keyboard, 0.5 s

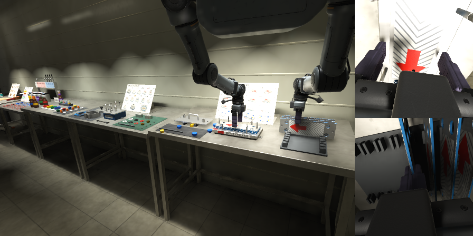R 650 405 1055, 0 100 0, 56 0 83, 3. L 344 428 1171, 0 100 2, -56 1 -83, 94. Base. Camera 505, -2 30 95, 100 8 0

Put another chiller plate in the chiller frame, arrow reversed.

R> a10 r89 w13 e4 x3 L> d43 r62 w2 i19 e14 l17
